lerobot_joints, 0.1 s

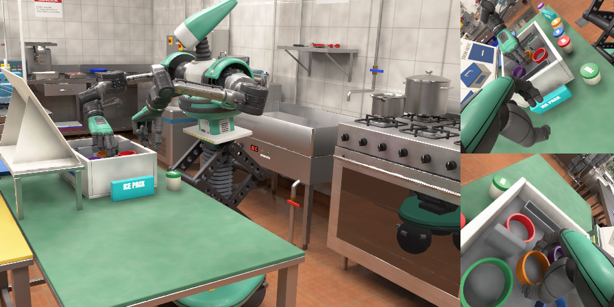R joints 91 15 -89 75 106 -56 -39, 511 105 106, 1 0 -100, -2 100 0, 54, tips 15 11 124, 24 80 125, 6 81 126, -10 43 56, -22 42 51. L joints 81 74 -62 77 119 -95 -78, 470 409 200, -1 1 -100, -8 100 1, 40, tips 15 -19 124, 24 -74 125, 7 -74 125, -10 -40 66, -21 -39 59. Torso joints 236. Base. Camera 1091 1772 548, -54 -81 -24, -83 55 3
{"right_j1.pos": 91.0, "right_j2.pos": 14.9, "right_j3.pos": -89.3, "right_j4.pos": 74.5, "right_j5.pos": 105.8, "right_j6.pos": -56.4, "right_j7.pos": -38.6, "right_grip.pos": 56, "right_thumb_x.pos": 15.0, "right_thumb_y.pos": 11.4, "right_thumb_z.pos": 124.4, "right_index_x.pos": 24.1, "right_index_y.pos": 79.6, "right_index_z.pos": 125.3, "right_middle_x.pos": 6.3, "right_middle_y.pos": 80.9, "right_middle_z.pos": 125.6, "right_ring_x.pos": -9.8, "right_ring_y.pos": 43.0, "right_ring_z.pos": 56.1, "right_little_x.pos": -21.7, "right_little_y.pos": 41.5, "right_little_z.pos": 51.1, "left_j1.pos": 81.5, "left_j2.pos": 73.7, "left_j3.pos": -62.0, "left_j4.pos": 77.3, "left_j5.pos": 119.3, "left_j6.pos": -95.5, "left_j7.pos": -77.8, "left_grip.pos": 42, "left_thumb_x.pos": 15.1, "left_thumb_y.pos": -19.4, "left_thumb_z.pos": 124.4, "left_index_x.pos": 24.1, "left_index_y.pos": -74.2, "left_index_z.pos": 125.2, "left_middle_x.pos": 6.5, "left_middle_y.pos": -74.3, "left_middle_z.pos": 125.0, "left_ring_x.pos": -9.6, "left_ring_y.pos": -40.3, "left_ring_z.pos": 66.0, "left_little_x.pos": -21.5, "left_little_y.pos": -38.9, "left_little_z.pos": 59.4, "t1.pos": 235.7, "forward.pos": 0.0, "left.pos": 0.0, "turn_left.pos": 0.0}

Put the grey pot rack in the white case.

{"right_j1.pos": 88.7, "right_j2.pos": 14.7, "right_j3.pos": -90.0, "right_j4.pos": 73.7, "right_j5.pos": 105.1, "right_j6.pos": -54.5, "right_j7.pos": -40.0, "right_grip.pos": 41, "right_thumb_x.pos": 16.6, "right_thumb_y.pos": 34.4, "right_thumb_z.pos": 120.5, "right_index_x.pos": 22.8, "right_index_y.pos": 67.6, "right_index_z.pos": 124.4, "right_middle_x.pos": 6.1, "right_middle_y.pos": 69.6, "right_middle_z.pos": 123.0, "right_ring_x.pos": -9.9, "right_ring_y.pos": 43.2, "right_ring_z.pos": 56.0, "right_little_x.pos": -21.0, "right_little_y.pos": 40.7, "right_little_z.pos": 51.7, "left_j1.pos": 81.4, "left_j2.pos": 73.8, "left_j3.pos": -62.1, "left_j4.pos": 77.5, "left_j5.pos": 119.4, "left_j6.pos": -95.3, "left_j7.pos": -77.8, "left_grip.pos": 42, "left_thumb_x.pos": 15.0, "left_thumb_y.pos": -19.3, "left_thumb_z.pos": 124.3, "left_index_x.pos": 24.1, "left_index_y.pos": -74.1, "left_index_z.pos": 125.2, "left_middle_x.pos": 6.6, "left_middle_y.pos": -74.5, "left_middle_z.pos": 124.8, "left_ring_x.pos": -9.7, "left_ring_y.pos": -40.5, "left_ring_z.pos": 65.4, "left_little_x.pos": -21.3, "left_little_y.pos": -39.0, "left_little_z.pos": 59.5, "t1.pos": 236.6, "forward.pos": 0.0, "left.pos": 0.1, "turn_left.pos": 0.0}
